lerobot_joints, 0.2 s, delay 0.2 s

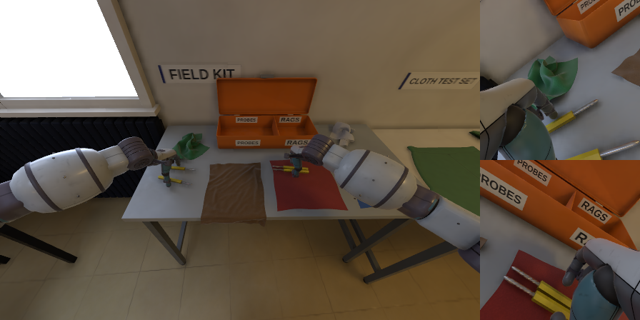R joints 66 50 -57 105 31 -69 56, 752 -253 835, 1 0 -100, 100 -9 1, 27, tips 24 25 133, 25 91 135, 9 54 93. L joints 73 62 -68 107 42 -56 48, 717 308 842, -1 0 -100, -100 9 1, 71, tips 22 4 153, 22 -120 155, 8 -54 93. Torso joints 481. Base. Head 0 45. Camera 197 0 1446, 71 0 -71, 0 -100 0
{"right_j1.pos": 66.2, "right_j2.pos": 49.8, "right_j3.pos": -56.7, "right_j4.pos": 104.6, "right_j5.pos": 31.5, "right_j6.pos": -69.1, "right_j7.pos": 56.1, "right_grip.pos": 23, "right_thumb_x.pos": 24.1, "right_thumb_y.pos": 25.1, "right_thumb_z.pos": 133.1, "right_index_x.pos": 24.8, "right_index_y.pos": 91.4, "right_index_z.pos": 134.9, "right_middle_x.pos": 8.5, "right_middle_y.pos": 54.5, "right_middle_z.pos": 92.6, "left_j1.pos": 73.4, "left_j2.pos": 61.6, "left_j3.pos": -67.9, "left_j4.pos": 107.5, "left_j5.pos": 42.4, "left_j6.pos": -55.8, "left_j7.pos": 48.5, "left_grip.pos": 59, "left_thumb_x.pos": 21.6, "left_thumb_y.pos": 3.9, "left_thumb_z.pos": 153.0, "left_index_x.pos": 21.9, "left_index_y.pos": -120.0, "left_index_z.pos": 154.7, "left_middle_x.pos": 8.4, "left_middle_y.pos": -54.4, "left_middle_z.pos": 92.9, "t1.pos": 480.9, "forward.pos": 0.0, "left.pos": 0.0, "turn_left.pos": 0.0, "pan.pos": 0.1, "tilt.pos": 45.1}

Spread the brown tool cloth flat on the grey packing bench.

{"right_j1.pos": 65.7, "right_j2.pos": 49.6, "right_j3.pos": -56.8, "right_j4.pos": 104.1, "right_j5.pos": 30.9, "right_j6.pos": -68.5, "right_j7.pos": 56.1, "right_grip.pos": 24, "right_thumb_x.pos": 24.1, "right_thumb_y.pos": 25.1, "right_thumb_z.pos": 133.1, "right_index_x.pos": 24.8, "right_index_y.pos": 91.4, "right_index_z.pos": 135.0, "right_middle_x.pos": 8.5, "right_middle_y.pos": 54.5, "right_middle_z.pos": 93.4, "left_j1.pos": 73.3, "left_j2.pos": 61.4, "left_j3.pos": -68.0, "left_j4.pos": 107.2, "left_j5.pos": 42.1, "left_j6.pos": -55.5, "left_j7.pos": 48.6, "left_grip.pos": 58, "left_thumb_x.pos": 21.5, "left_thumb_y.pos": 3.8, "left_thumb_z.pos": 152.9, "left_index_x.pos": 21.8, "left_index_y.pos": -118.8, "left_index_z.pos": 154.6, "left_middle_x.pos": 8.4, "left_middle_y.pos": -54.3, "left_middle_z.pos": 92.8, "t1.pos": 481.0, "forward.pos": -0.1, "left.pos": 0.0, "turn_left.pos": 0.0, "pan.pos": 0.1, "tilt.pos": 45.0}
